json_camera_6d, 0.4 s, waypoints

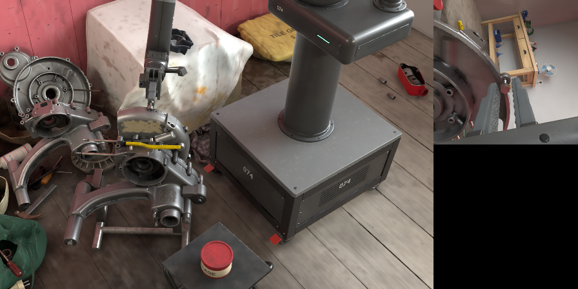R -199 -132 1675, 0 70 -71, 11 -71 -70, 19. Camera 1606, 3 -71 -70
{"arm": {"position": [-0.199, -0.132, 1.675], "rotation": [0.994, 0.077, 0.075, 0.108, -0.709, -0.697], "gripper": 0.019}}

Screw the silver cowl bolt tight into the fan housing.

{"arm": {"position": [-0.199, -0.132, 1.674], "rotation": [0.525, 0.608, 0.596, 0.851, -0.372, -0.370], "gripper": 0.019}}
